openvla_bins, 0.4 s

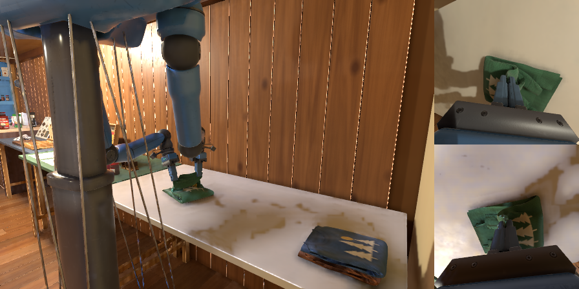R -100 158 1300, 0 98 18, 58 15 -80, 4. L -216 171 1223, 26 96 -10, -54 24 81, 6. Base. Camera 482, 0 -98 -17

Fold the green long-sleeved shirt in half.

128 129 128 128 128 128 4 128 129 128 128 128 128 20 128 128 128
